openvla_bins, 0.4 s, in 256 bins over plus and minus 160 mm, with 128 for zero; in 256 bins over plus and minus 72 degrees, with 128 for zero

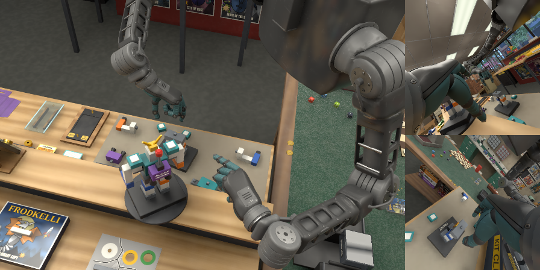R -101 -57 1099, -3 76 65, 99 10 -7, 40, tips 15 9 124, 15 84 126, 6 43 74, -10 40 66. L 53 109 891, -44 -8 90, 31 92 23, 72, tips 15 12 123, 15 -106 124, 6 -43 75, -10 -40 67. Base. Camera 979, 6 -66 -75

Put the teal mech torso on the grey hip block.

164 127 138 100 163 123 85 128 132 128 128 125 128 128 128 128 128 128 128 128 128 128 128 128 128 191 128 128 128 128 128 128 128 128 128 128 128 128 128 128 128
